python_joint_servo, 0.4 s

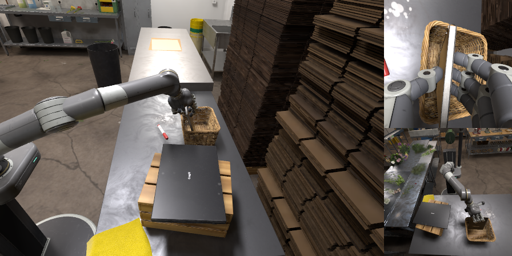R joints 12 60 62 49 -53 66 0, 866 262 187, 38 48 -79, 90 0 43, 7, tips 0 -20 174, 30 15 175, 0 10 177, -30 7 177. Torso joints 788. Camera 726 -627 761, 15 78 -61, 99 -14 6
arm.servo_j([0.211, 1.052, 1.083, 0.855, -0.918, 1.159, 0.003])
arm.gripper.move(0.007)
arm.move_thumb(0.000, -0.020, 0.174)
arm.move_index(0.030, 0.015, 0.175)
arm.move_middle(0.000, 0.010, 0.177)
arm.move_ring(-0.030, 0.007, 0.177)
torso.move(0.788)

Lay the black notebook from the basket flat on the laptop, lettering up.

arm.servo_j([0.211, 1.036, 1.084, 0.851, -0.913, 1.178, -0.001])
arm.gripper.move(0.000)
arm.move_thumb(0.000, 0.006, 0.162)
arm.move_index(0.030, 0.010, 0.173)
arm.move_middle(0.000, -0.009, 0.169)
arm.move_ring(-0.030, -0.007, 0.170)
